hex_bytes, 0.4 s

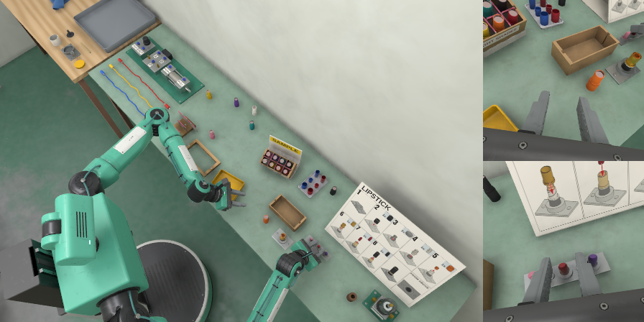R 217 1452 332, 64 61 47, 58 2 -82, 30. L -86 1387 517, 77 63 4, 6 0 -100, 36. Base. Camera 1490, -6 89 45, 100 7 0

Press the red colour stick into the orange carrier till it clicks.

7EF7F8813800800800EC5800800800800800800AB7800800800
